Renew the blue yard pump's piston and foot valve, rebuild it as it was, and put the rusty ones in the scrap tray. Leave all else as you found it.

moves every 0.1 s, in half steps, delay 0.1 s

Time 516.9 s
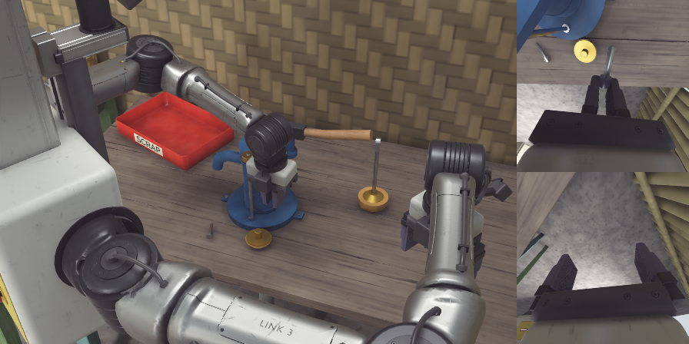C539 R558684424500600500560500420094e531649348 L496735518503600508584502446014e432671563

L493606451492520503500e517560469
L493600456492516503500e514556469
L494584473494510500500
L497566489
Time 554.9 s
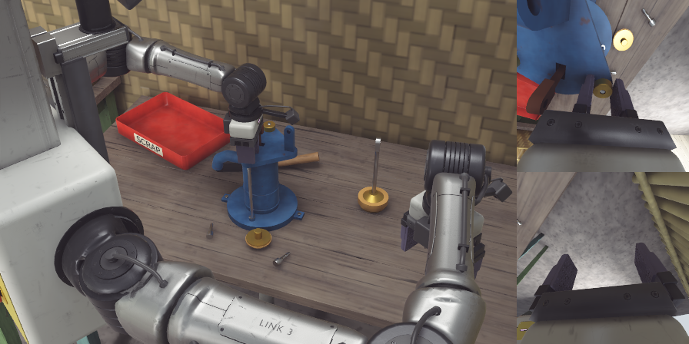C539 R558684424500600500560500420094e531649348 L483719543500600500478500402029e408666576

hold
hold
L500500500500452500500
L500498500500404500500
L500498500500388500500
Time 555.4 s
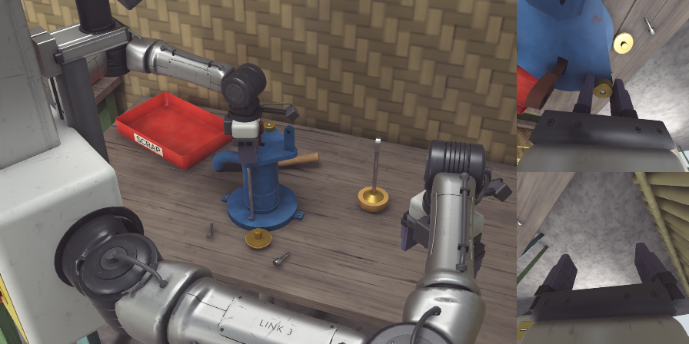C539 R558684424500600500560500420094e531649348 L483719543500600500503500400028e408666576

L500500500500386500500e500502500
L500500500500386500500
L500498500500388500500
L500498500500386500500
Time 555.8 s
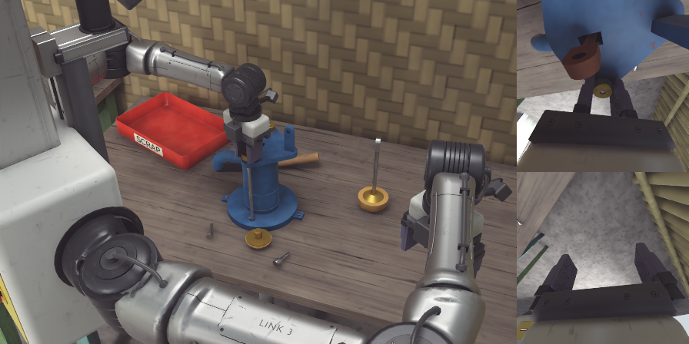C539 R558684424500600500560500420094e531649348 L483719543500600500578500438028e408667576

L500498500500386500500e500502500
L500496500500388500500
L500496500500388500500
L500494500500386500500
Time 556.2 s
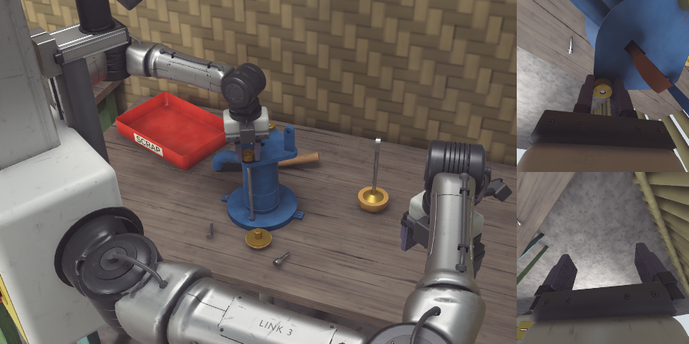C539 R558684424500600500560500420094e531649348 L483719543500600500598500518028e408669576

L500494500500394500500e500500500
L500496500500434500500
hold
hold
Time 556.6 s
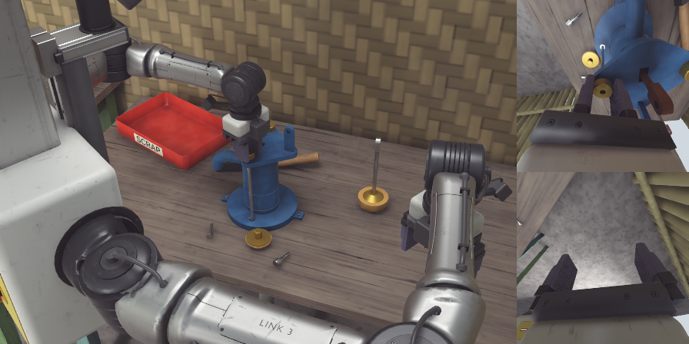C539 R558684424500600500560500420094e531649348 L483718543500600500570500572028e408669575

L500500500500500500500
hold
L500498500
L500486500
L497474500500506500500
L488468505500530500500
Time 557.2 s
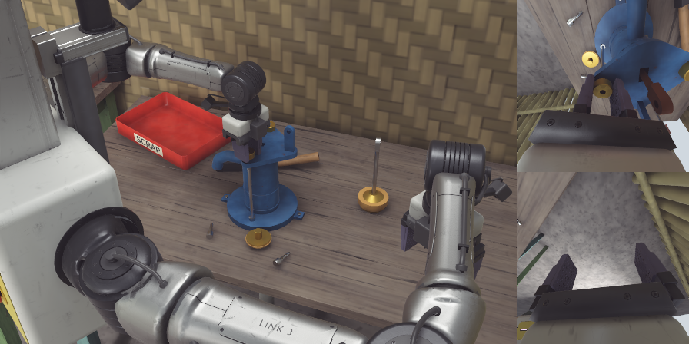C539 R558684424500600500560500420094e531649348 L483717543500600500570500572028e408669576

L472472510500558500500
L447498520500582500500
L427526528500598500500
L414548533500604503500e413506516
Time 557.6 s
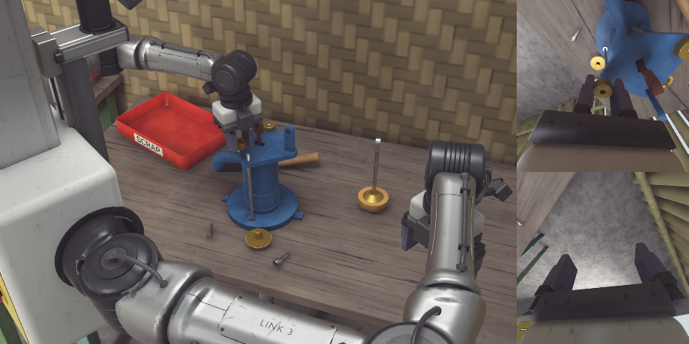C539 R558684424500600500560500420094e531649348 L477712546500600500592499539028e401667578

L411558534500604503500e409504513
L411564534500604500500
L413568532500604500500
L418574529500604500500
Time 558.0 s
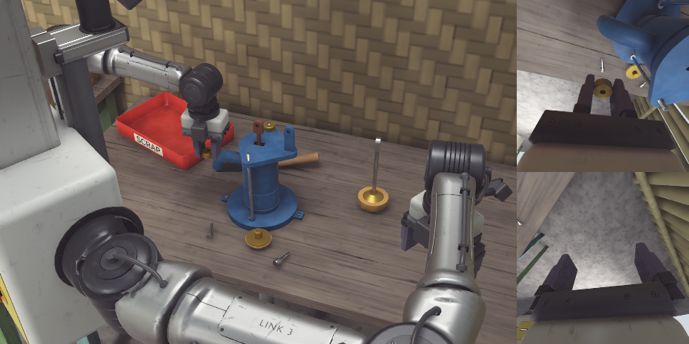C539 R558684424500600500560500420094e531649348 L458724553500600500592500462028e381669580

L428578527500604500500
L440586522500606500500e450512493
L450590517501604501500e470510495
L464594513501600501500
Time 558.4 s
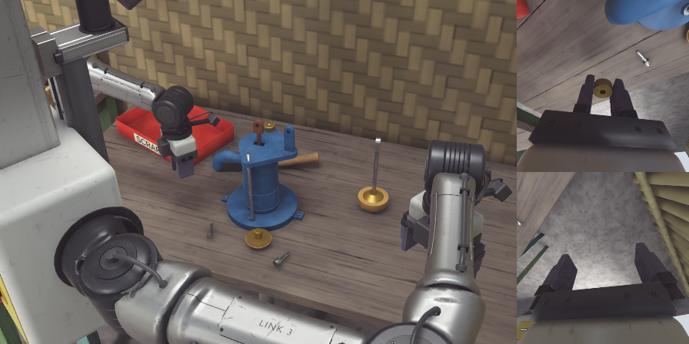C539 R558684424500600500560500420094e531649348 L441742559501600500538500407028e366672579

L476594508500592500500
L488582505500572500500
L496566502500548500500
L500546500500524500500
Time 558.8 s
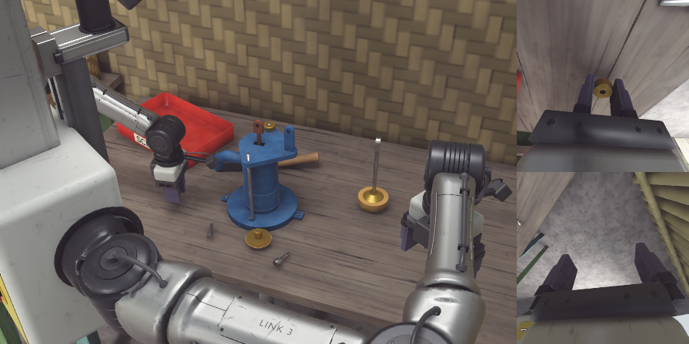C539 R558684424500600500560500420094e531649348 L435762561500600500472500404028e365677578

L500528500
L500512500
hold
hold
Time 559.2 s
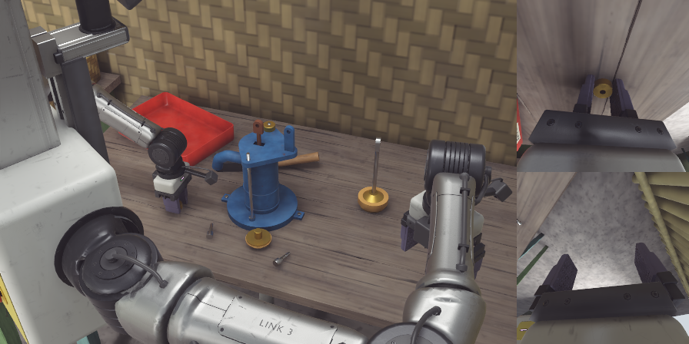C539 R558684424500600500560500420094e531649348 L435770561500600500462500408028e368680577

L500500500500500500517
hold
hold
hold
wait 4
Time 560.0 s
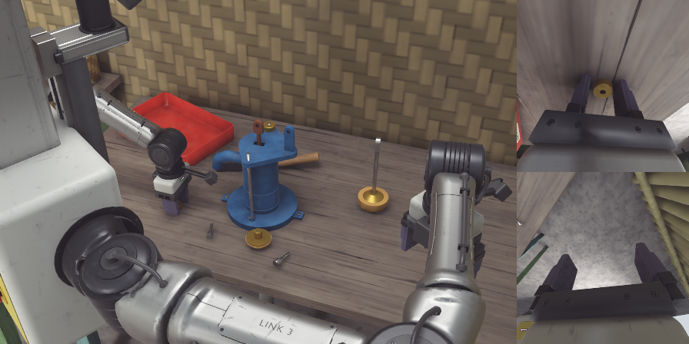C539 R558684424500600500560500420094e531649348 L435770561500600500462500408044e368680577

hold
hold
L500488500
L500470500500502500500
L500448500500514500500
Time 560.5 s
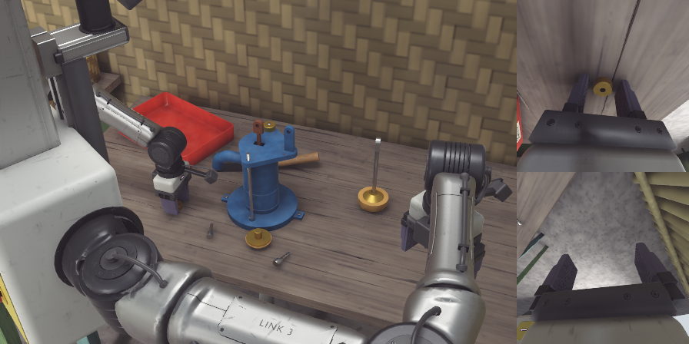C539 R558684424500600500560500420094e531649348 L435768561500600500462500408045e367680577

L501426501500530500514
L506402502500550500500e483450507
L510386504500566500500
L519380503500576500500
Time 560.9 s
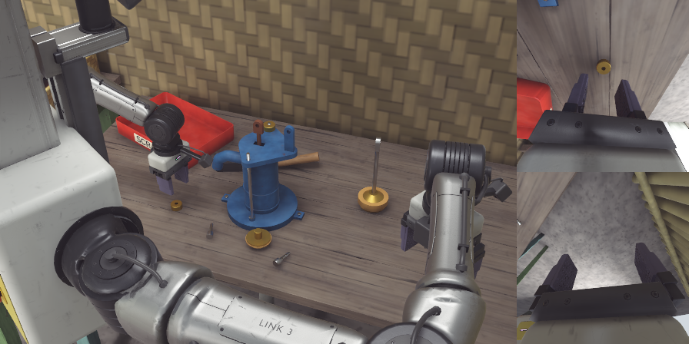C539 R558684424500600500560500420094e531649348 L436749561501600500437501422045e363672579

L526378504500582500500
L539380508499586501500
L553384510499590501500e537454509
L569396513500590500500
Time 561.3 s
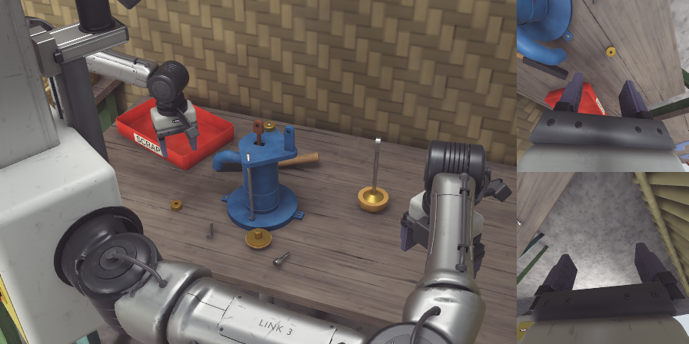C539 R558684424500600500560500420094e531649348 L443723562500600500403500475059e363662580

L583408518500588500500
L599428518500586500500
L612446519500582500500
L617462521500580500500e611480489
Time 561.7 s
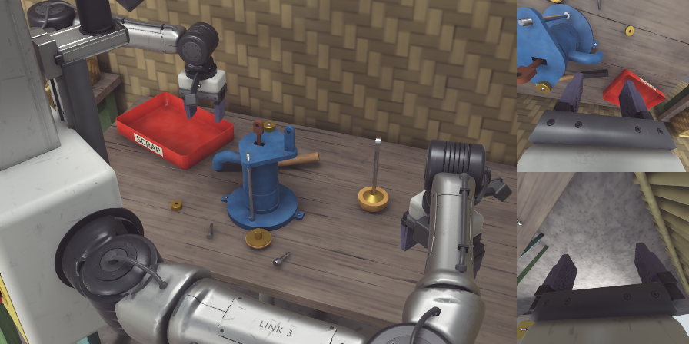C539 R558684424500600500560500420094e531649348 L462704566500600499408500540059e379655581

L619476523501580499500e615484482
L615496524501586499500e606498477
L605518521501588499500e599512473
L572542513501576499500e568522478
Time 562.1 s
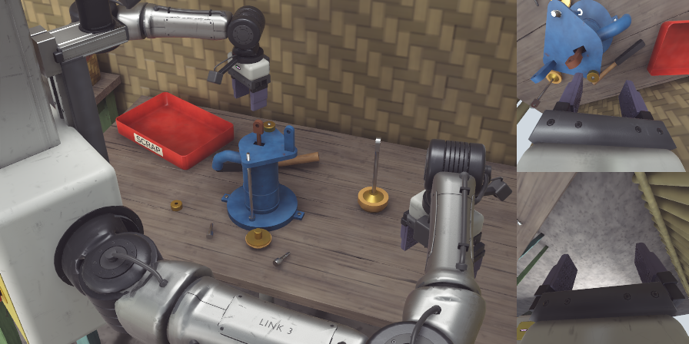C539 R558684424500600500561500420094e531648348 L488700571499600499450500587059e404652578

L536558508501558499500
L510552506501534499500
L503538503
L500520500500502500500
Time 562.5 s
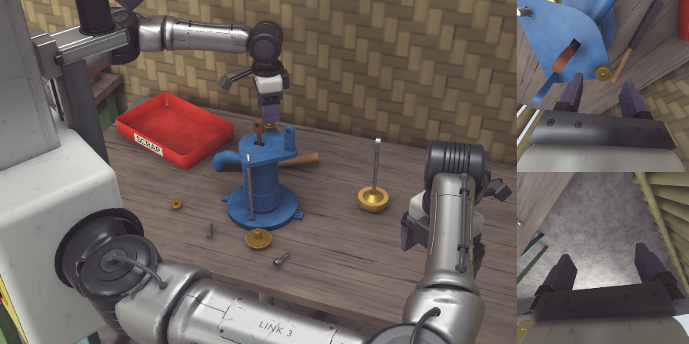C539 R558684424500600500560500420094e531649348 L495710573500600500484500599059e414657574

hold
L499500501
hold
hold
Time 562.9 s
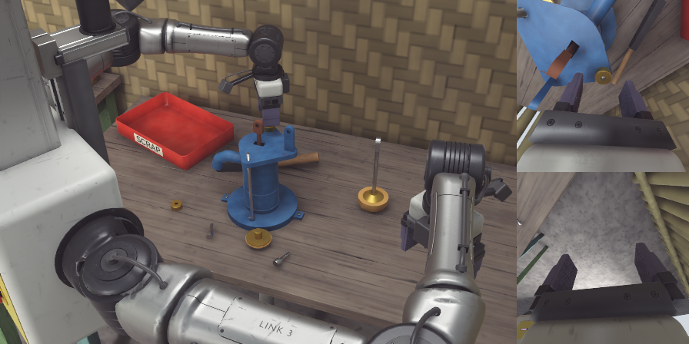C539 R558684424500600500561500420094e531649348 L495712573500600500485500599059e414658574

hold
L500508500500500500487
L500516500
L500528500
L500532500
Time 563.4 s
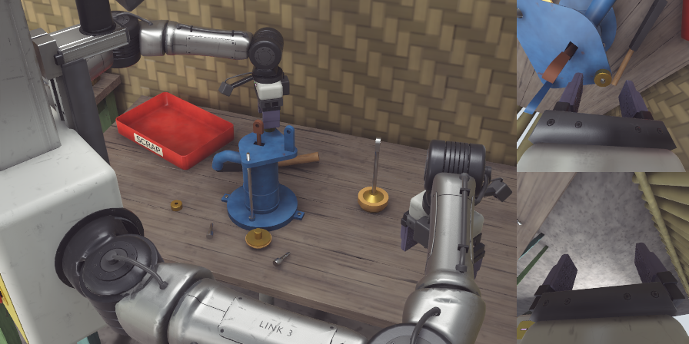C539 R558684424500600500560500420094e531649348 L495714573500600500485500599057e414659574

L499528499
L500520500
L500510500
hold
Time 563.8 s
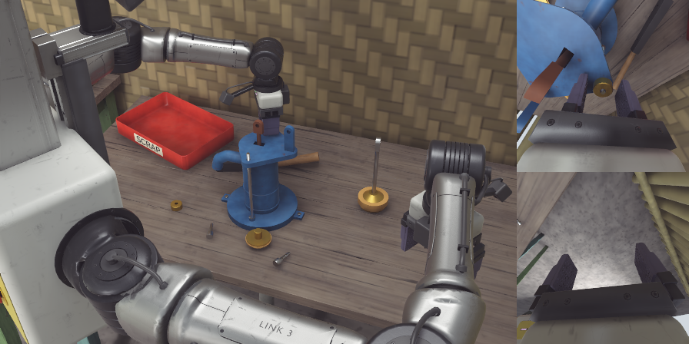C539 R558684424500600500560500420094e531649348 L495720573500600500485500599046e414662574

L500500500
L500500500500500500473
L500500500
hold
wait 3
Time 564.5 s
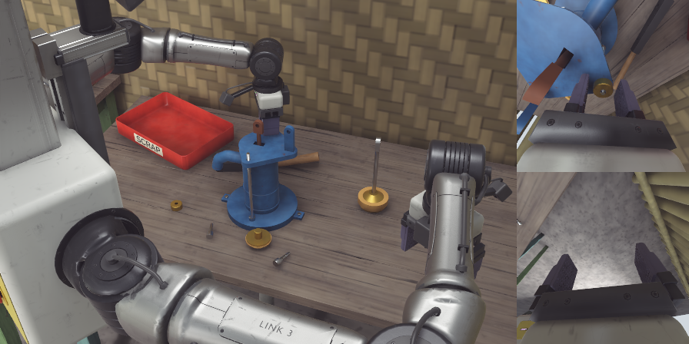C539 R558684424500600500560500420094e531649348 L495720573500600500485500599038e414662574

hold
hold
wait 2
L500500500500450500500e497494500
L500500500500402500500
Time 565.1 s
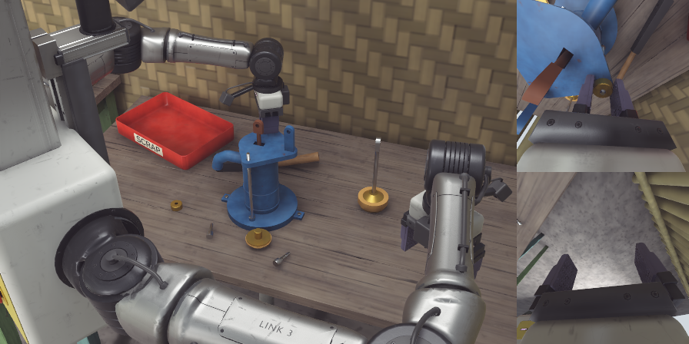C539 R558684424500600500560500420094e531649348 L495720573500600500485500599029e414662574

L500500500500386500500
L500500500500384500500e503498500
L500500500500382500500
L500500500500382500500
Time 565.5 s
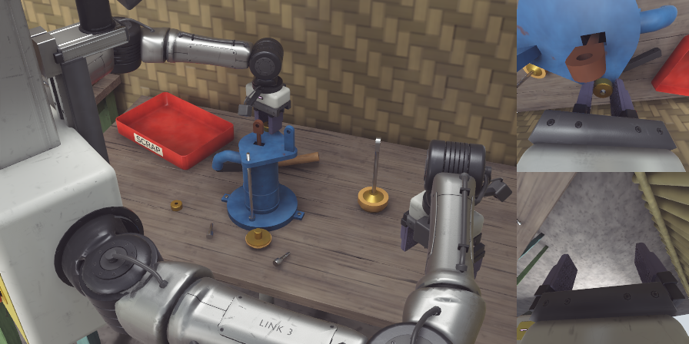C539 R558684424500600500560500420094e531649348 L495720573500600500418500557029e414662574

L500500500500382500500
L500500500500384500500e506496500
L500500500500384500500
L500500500500384500500
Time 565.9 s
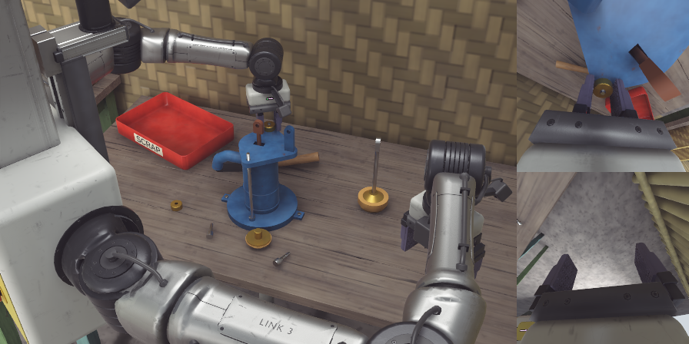C539 R558684424500600500560500420094e531648348 L495720573500600500404500473029e414662574

L500500500500382500500e503502500
L500500500500382500500
L500500500500384500500e503498500
L500500500500384500500
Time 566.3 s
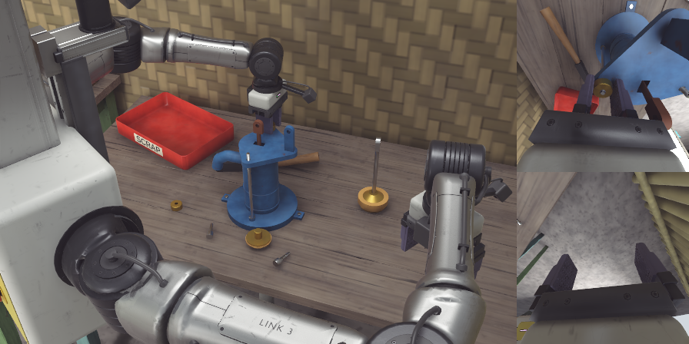C539 R558684424500600500560500420094e531649348 L495720573500600500461500408029e414662574

L500500500500384500500
L500500500500384500500e500498500
L500500500500382500500
L500500500500382500500
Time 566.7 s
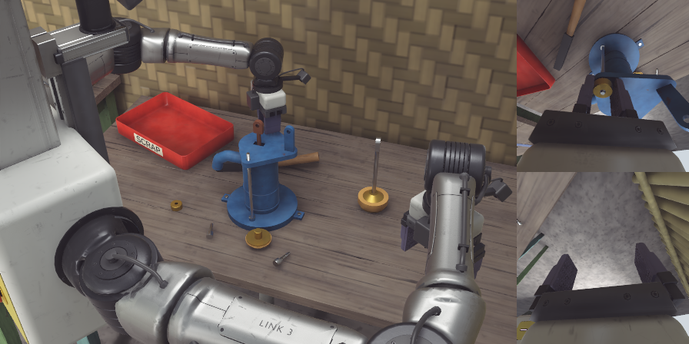C539 R558684424500600500560500420094e531649348 L495720573500600500546500411029e414662574

L500500500500384500500e497498500
L500500500500384500500
L500500500500384500500
L500500500500384500500e497500500
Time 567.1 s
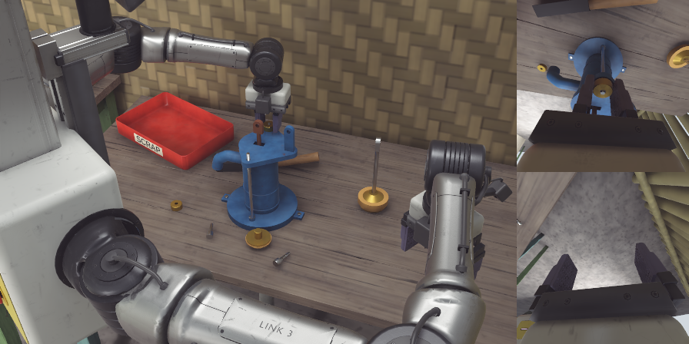C539 R558684424500600500560500420094e531649348 L495720573500600500598500480029e414662574

L500500500500384500500
L500500500500382500500
L500500500500384500500e500500500
L500500500500392500510
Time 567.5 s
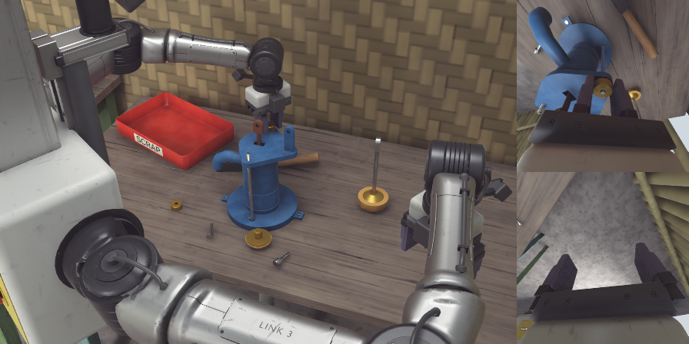C539 R558684424500600500560500420094e531649348 L495720573500600500578500563029e414663574

L500500500500432500508
L500500500500476500500
hold
hold
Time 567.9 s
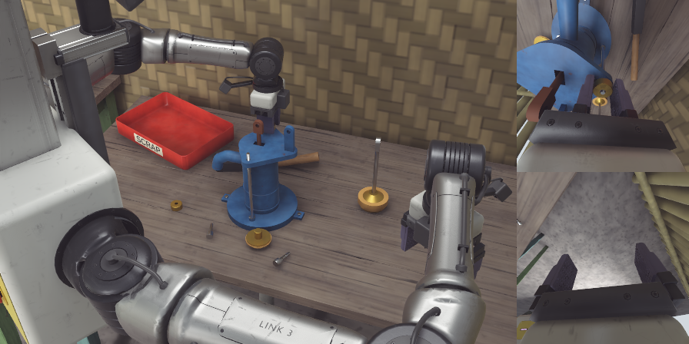C539 R558684424500600500561500420094e531649348 L495720573500600500536500593032e414663574

hold
L500500500500508500500
L500500500500548500500
L500500500500592500500e497494500
